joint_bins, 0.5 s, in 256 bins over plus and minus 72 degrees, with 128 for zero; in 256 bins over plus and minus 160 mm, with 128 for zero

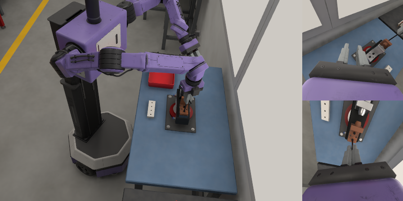R joints 123 4 49 64 -15 -92 108, 587 -44 1069, 0 0 -100, 63 77 0, 4. L joints 106 77 76 132 41 54 36, 537 206 1080, 76 -29 -58, -36 -93 0, 26. Torso joints 773. Base. Camera 761 -841 1980, -26 59 -76, 87 48 7

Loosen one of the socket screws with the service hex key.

116 135 150 127 110 116 42 1 128 128 128 128 128 128 128 70 129 128 128 128
